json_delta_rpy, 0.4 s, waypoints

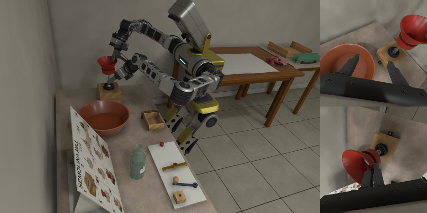R 466 -203 267, 38 20 -90, -79 -43 -43, 5. L 508 -9 247, 47 -51 -72, -74 -67 0, 75. Base. Camera 751 1068 856, -37 -73 -57, -92 37 12

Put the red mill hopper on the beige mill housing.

{"right": {"position": {"x": 0.2, "y": 0.9, "z": -64.7}, "rotation": {"roll": 0.1, "pitch": 0.4, "yaw": 0.2}, "grip": 0.00}, "left": {"position": {"x": 0.3, "y": -0.1, "z": -0.5}}, "base": {"forward": -0.1, "left": 0.0, "turn_left": 0.0}}
